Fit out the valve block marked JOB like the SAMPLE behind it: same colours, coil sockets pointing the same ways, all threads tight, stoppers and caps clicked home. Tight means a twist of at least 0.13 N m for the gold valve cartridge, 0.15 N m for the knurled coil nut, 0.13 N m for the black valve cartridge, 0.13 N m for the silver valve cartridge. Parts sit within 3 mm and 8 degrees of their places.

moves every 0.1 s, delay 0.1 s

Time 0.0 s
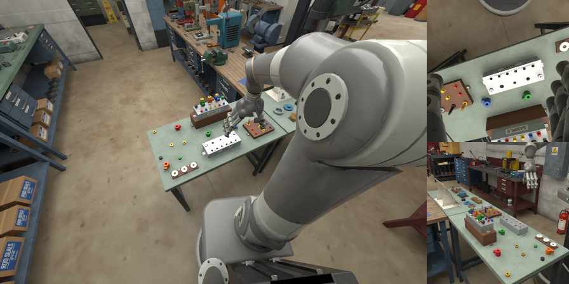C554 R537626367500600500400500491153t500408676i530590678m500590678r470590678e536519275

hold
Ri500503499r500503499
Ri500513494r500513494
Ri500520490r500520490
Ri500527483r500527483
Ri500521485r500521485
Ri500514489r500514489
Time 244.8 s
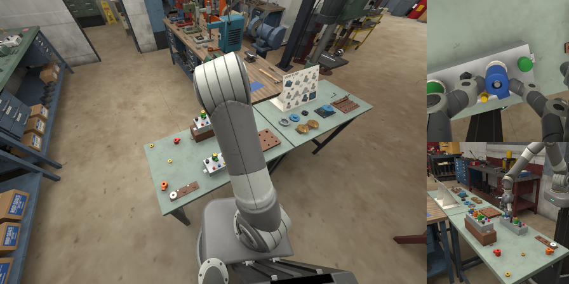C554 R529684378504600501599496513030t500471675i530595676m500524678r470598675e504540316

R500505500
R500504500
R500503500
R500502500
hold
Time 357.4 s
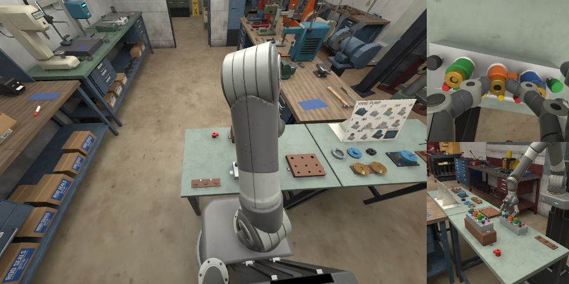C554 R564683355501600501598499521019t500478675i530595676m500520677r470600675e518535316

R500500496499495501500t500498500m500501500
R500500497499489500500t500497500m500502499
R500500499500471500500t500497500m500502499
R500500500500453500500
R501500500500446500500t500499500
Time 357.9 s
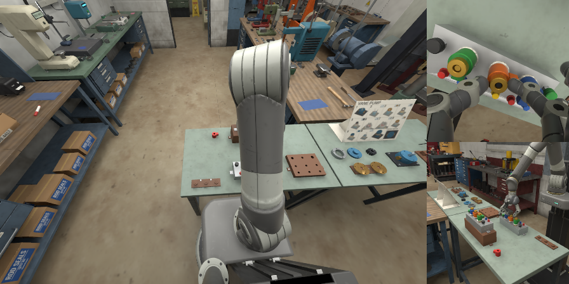C554 R564683354500600500585500552027t500474675i530595676m500524678r470600675e521534315

R500499500500447500500i500509496m500501500r500507496
R500499500500459500500t500499500i500517491r500514491
R500500500500473500500i500517490m500502500r500518488
R500500500500487500500t500498500i500516489r500516488
R500500500500496500500i500514490r500511491
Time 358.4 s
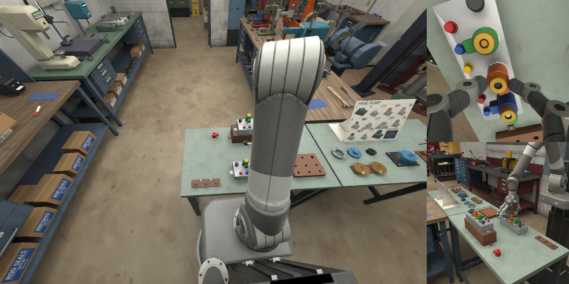C554 R564683354500600500525500597029t500473675i530611667m500525678r470615665e531531312

R500500500i500511492
Ri500506495r500504497
Rt500503500m500497500r500502498
Rt500504500m500496500
R500500500500501500500i500501499m500496500r500501499
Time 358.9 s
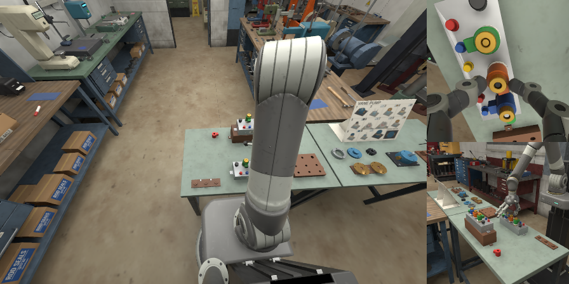C554 R564683354500600500523500597029t500473675i530624658m500525678r470624658e531531311

Rt500504500m500496500
R500500500500501501500t500504500m500496500
Rt500503499i500499500m500495498r500499501
R500500500500501500500t500510496i500495504m500482493r500494505
R500500500500503500500t500518492i500493506m500470486r500493506
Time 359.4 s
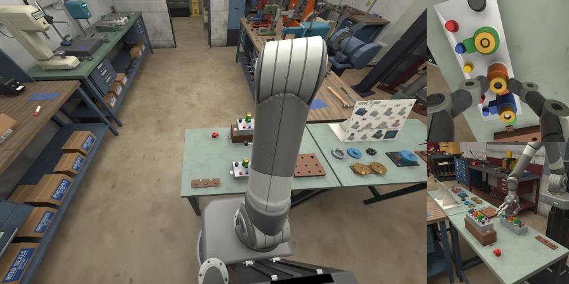C554 R564683355499600500525500597022t500476675i530623658m500522678r470624657e531531312

R500499500500507500500t500521491i500492506m500468484r500492506
R500499500500514500500i500492506m500468485r500492506
R500499500500520500500t500521492i500492506r500492506
R500499500500523500500i500492505r500492505e487503504
R500499499500524500500i500492505r500492505
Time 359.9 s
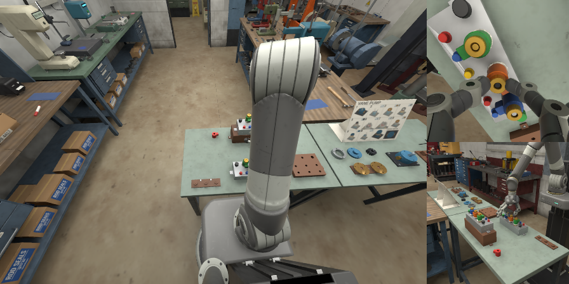C554 R564683355500600500548500588019t500478675i530612667m500520677r470612667e530531312

R500500500499524500500i500492505r500492505
R500500500499524500500i500492505r500492505
R500500500500524500500i500492504r500492505
R501500498500524500500t500521491i500492504r500493504
R501500497500524500500
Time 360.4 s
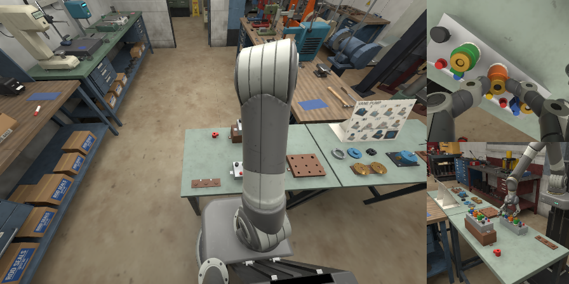C554 R564683355500600500582500558019t500478675i530599674m500520677r470600674e524533314

R501500497500524500500
R500500499499522500500
R500500499499518500500
R500500499500511500500
hold
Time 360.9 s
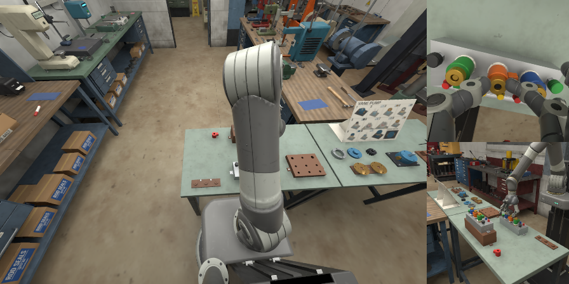C554 R564683355500600500597500522019t500478675i530595676m500520677r470597676e519535315

hold
R500499497500500498500t500515494i500499500m500475490
R500498497500500496500t500505498i500499500m500491497
R500494497500500497500t500499500i500501500m500501500
R501489497500498499500t500498500i500501500m500502500
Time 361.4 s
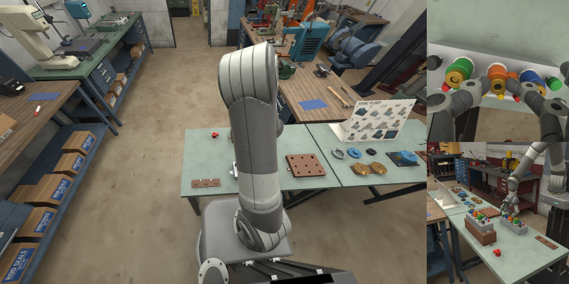C554 R564682355504600501598496521020t500478675i530594676m500521678r470597676e516535315

R501482497500491500500t500497500m500502499
R500479499500483500500t500494500i500505497m500506500r500505497
R499485500500471500500t500490500i500517491m500510500r500516491
R500493500499461500500t500491501i500517490r500517490
R501499500499457500500i500516489r500515490
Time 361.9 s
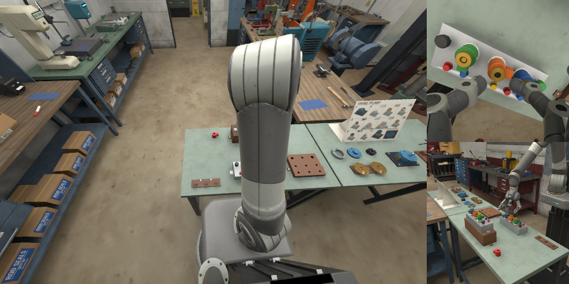C554 R564674354503600503585496553035t500470675i530607670m500529678r470607670e520529306

R501501501500456500500i500511491r500510492
R500503500500456500500i500511491r500510492
R500505500500458500500t500499500r500507494
R501512500500464500500r500505496
R500519500500471500500
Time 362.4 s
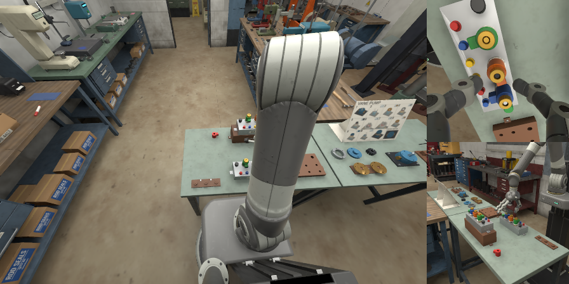C554 R564676355501600504518496598043t500466676i530623658m500532678r470623658e530527303

R500523500500484500500i500501499r500503497
R500522500501495500500r500502498e504510520
R500515500
R500508499r500503497
Rr500503497
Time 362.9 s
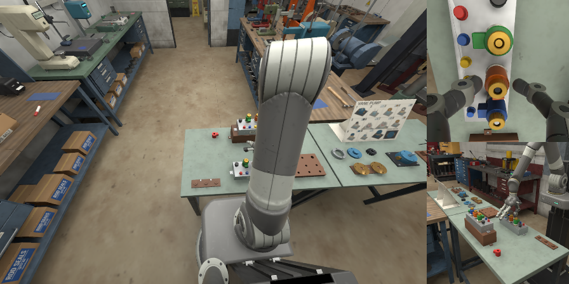C554 R564686354500600504497496600043t500466676i530624657m500532678r470623659e534531312

hold
R500500501
hold
R500500500t500504500m500497501r500502498
Rt500505500m500496501
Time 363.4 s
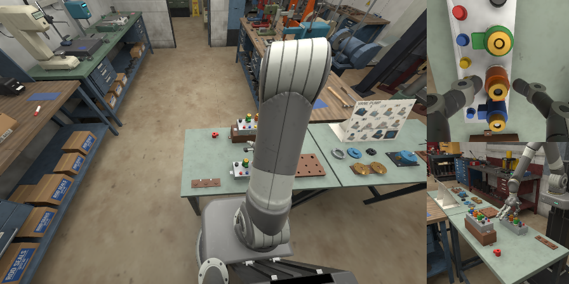C554 R564687354500600505497495600043t500466676i530624657m500532678r470622659e534532313

Rt500505500m500496500
Rt500505500m500494500
Rt500505500m500494500
R500500500500499500500t500500499m500495500
Rt500505498i500499501m500493497
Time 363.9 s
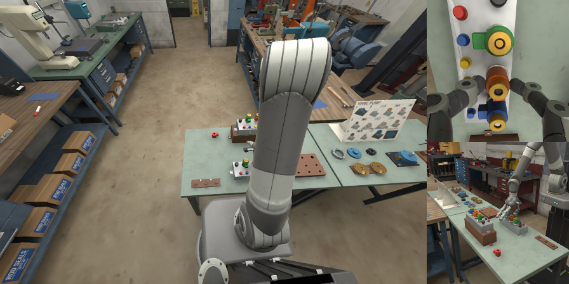C554 R564687354500600505497495600032t500471676i530624657m500526679r470621660e534531313

Rt500514495i500496504m500480492r500499500
Rt500522492i500493506m500469486r500496503
R500499500500503500500t500524491i500492506m500467485r500493505
R500499500500507500500i500492506r500495504
R500499500500508500500i500492506r500497502
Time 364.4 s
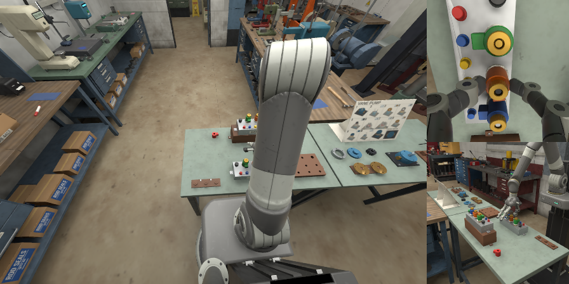C554 R564687354500600505500495600029t500473675i530617663m500524677r470611668e534532313

R500499500500507500500i500492505r500499501
R500499500500507500500t500522492i500492505
R500499500500507500500i500492505r500497502
Ri500492505r500498501
Ri500492505m500467485
